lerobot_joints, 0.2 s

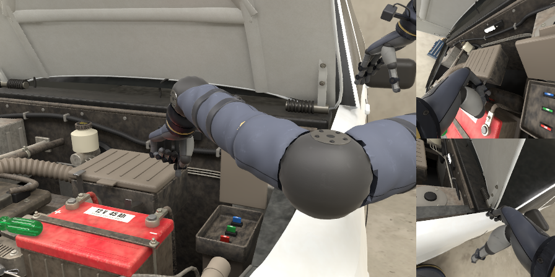R joints 121 11 -85 106 -95 95 -86, 437 55 1097, 0 0 -100, 100 0 0, 96, tips 15 -12 123, 21 106 124, 4 106 125, -13 107 122, -28 104 102. L joints 96 100 -90 98 89 -54 -2, 456 578 942, 7 3 -100, -100 -2 -7, 0, tips 21 -44 80, 17 -48 125, 6 -44 74, -10 -40 66, -22 -39 59. Torso joints 606. Camera -266 817 1267, 87 -38 -31, -40 -92 -1
{"right_j1.pos": 120.7, "right_j2.pos": 11.2, "right_j3.pos": -85.5, "right_j4.pos": 106.1, "right_j5.pos": -95.1, "right_j6.pos": 94.9, "right_j7.pos": -85.6, "right_grip.pos": 100, "right_thumb_x.pos": 14.9, "right_thumb_y.pos": -12.0, "right_thumb_z.pos": 123.1, "right_index_x.pos": 21.1, "right_index_y.pos": 105.6, "right_index_z.pos": 124.2, "right_middle_x.pos": 3.9, "right_middle_y.pos": 106.3, "right_middle_z.pos": 125.3, "right_ring_x.pos": -12.6, "right_ring_y.pos": 106.7, "right_ring_z.pos": 121.6, "right_little_x.pos": -28.2, "right_little_y.pos": 104.3, "right_little_z.pos": 102.2, "left_j1.pos": 95.5, "left_j2.pos": 100.2, "left_j3.pos": -90.3, "left_j4.pos": 97.9, "left_j5.pos": 89.3, "left_j6.pos": -54.4, "left_j7.pos": -1.7, "left_grip.pos": 0, "left_thumb_x.pos": 21.1, "left_thumb_y.pos": -44.2, "left_thumb_z.pos": 80.4, "left_index_x.pos": 17.5, "left_index_y.pos": -48.0, "left_index_z.pos": 124.6, "left_middle_x.pos": 6.4, "left_middle_y.pos": -43.6, "left_middle_z.pos": 74.4, "left_ring_x.pos": -9.8, "left_ring_y.pos": -40.4, "left_ring_z.pos": 66.3, "left_little_x.pos": -22.3, "left_little_y.pos": -39.0, "left_little_z.pos": 59.4, "t1.pos": 605.8}

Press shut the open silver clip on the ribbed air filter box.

{"right_j1.pos": 120.7, "right_j2.pos": 11.2, "right_j3.pos": -85.5, "right_j4.pos": 106.1, "right_j5.pos": -95.1, "right_j6.pos": 94.9, "right_j7.pos": -85.6, "right_grip.pos": 100, "right_thumb_x.pos": 14.9, "right_thumb_y.pos": -12.0, "right_thumb_z.pos": 123.1, "right_index_x.pos": 21.1, "right_index_y.pos": 105.6, "right_index_z.pos": 124.2, "right_middle_x.pos": 3.9, "right_middle_y.pos": 106.3, "right_middle_z.pos": 125.3, "right_ring_x.pos": -12.6, "right_ring_y.pos": 106.7, "right_ring_z.pos": 121.6, "right_little_x.pos": -28.2, "right_little_y.pos": 104.3, "right_little_z.pos": 102.2, "left_j1.pos": 93.2, "left_j2.pos": 94.8, "left_j3.pos": -90.0, "left_j4.pos": 91.3, "left_j5.pos": 77.7, "left_j6.pos": -51.8, "left_j7.pos": 14.7, "left_grip.pos": 0, "left_thumb_x.pos": 21.0, "left_thumb_y.pos": -43.7, "left_thumb_z.pos": 80.7, "left_index_x.pos": 17.3, "left_index_y.pos": -48.1, "left_index_z.pos": 124.9, "left_middle_x.pos": 6.3, "left_middle_y.pos": -43.1, "left_middle_z.pos": 73.9, "left_ring_x.pos": -10.0, "left_ring_y.pos": -40.5, "left_ring_z.pos": 66.0, "left_little_x.pos": -22.3, "left_little_y.pos": -39.0, "left_little_z.pos": 59.4, "t1.pos": 605.8}
